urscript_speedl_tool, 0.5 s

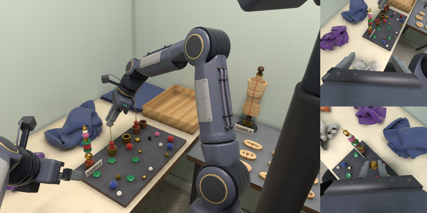R -174 534 794, -48 86 -14, -28 0 96, 25. L -245 461 452, 9 76 65, 99 0 -14, 110. Camera 1489, 2 51 86, 100 -3 0

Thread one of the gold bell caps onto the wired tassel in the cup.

speedl(in_tool([-0.075, 0.000, 0.126, 0.01, -0.02, 0.00]), a=5) # right
rq_move(163) # right
speedl(in_tool([0.000, 0.000, 0.000, 0.00, 0.00, 0.00]), a=5) # left
rq_move(0) # left
